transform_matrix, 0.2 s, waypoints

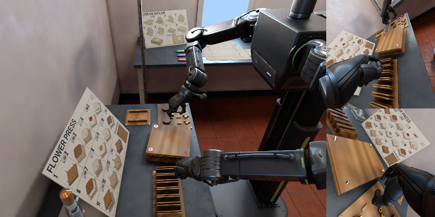R 446 -48 96, 0 -4 -100, 95 32 -1, 17, tips 14 19 91, 14 60 91, 6 37 63, -8 34 55, -18 33 50. L 454 310 123, 0 0 -100, -54 84 0, 0, tips 28 -66 79, 24 -93 101, 4 -33 54, -8 -32 50, -18 -31 46. Base. Camera 564 719 736, -6 -79 -61, -100 7 0
right matrix: -0.323 0.946 0.004 0.446 0.945 0.323 -0.043 -0.048 -0.042 -0.010 -0.999 0.096; gripper: 0.017; thumb: 0.014 0.019 0.091; index: 0.014 0.060 0.091; middle: 0.006 0.037 0.063; ring: -0.008 0.034 0.055; little: -0.018 0.033 0.050
left matrix: -0.840 -0.543 0.000 0.454 -0.543 0.840 0.002 0.310 -0.001 0.002 -1.000 0.123; gripper: 0.000; thumb: 0.028 -0.066 0.079; index: 0.024 -0.093 0.101; middle: 0.004 -0.033 0.054; ring: -0.008 -0.032 0.050; little: -0.018 -0.031 0.046
base: 0.000 0.000 0.000

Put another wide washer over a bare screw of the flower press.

right matrix: 0.016 1.000 -0.009 0.450 0.998 -0.017 -0.061 -0.113 -0.062 -0.008 -0.998 0.091; middle: 0.006 0.036 0.062
left middle: 0.005 -0.033 0.054; ring: -0.008 -0.031 0.050; little: -0.018 -0.031 0.047
